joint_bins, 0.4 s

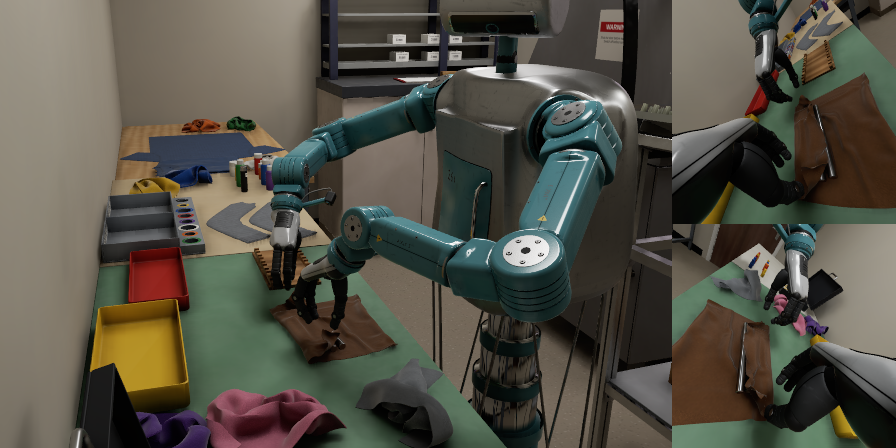R joints 66 44 -77 107 70 -51 -4, 459 -102 75, 0 1 -100, 45 89 1, 31, tips 15 24 124, 21 70 126, 4 71 125. L joints 59 44 -72 115 54 -56 14, 437 89 74, 1 -1 -100, -58 81 -1, 33, tips 15 -23 125, 21 -71 125, 4 -71 125. Torso joints 341. Base. Camera 712 1114 589, -27 -91 -31, -96 28 0

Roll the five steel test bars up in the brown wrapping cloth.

116 127 130 147 74 117 200 86 128 128 128 128 128 128 128 128 128 117 119 129 135 92 112 172 87 128 128 128 128 128 128 128 129 128 128 128 128 128
